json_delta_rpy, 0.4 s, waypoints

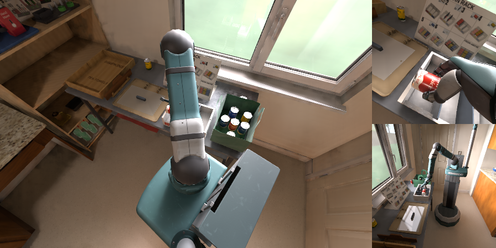R 429 -318 923, 27 26 -92, 24 -95 -20, 47, tips 15 16 124, 21 78 125, 3 78 125. Base. Head -52 58. Camera -18 118 1742, 32 -42 -85, -79 -61 0

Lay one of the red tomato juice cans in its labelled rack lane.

{"arm": {"position": {"x": 0.4, "y": 0.3, "z": -14.1}, "rotation": {"roll": -1.5, "pitch": -1.2, "yaw": 0.0}, "grip": 0.33, "thumb": {"thumb_x": 2.9, "thumb_y": 35.9, "thumb_z": -10.9}, "index": {"index_x": -0.6, "index_y": -25.0, "index_z": -6.0}, "middle": {"middle_x": 0.9, "middle_y": -11.7, "middle_z": -3.0}}, "base": {"forward": -0.1, "left": 0.0, "turn_left": 0.0}}
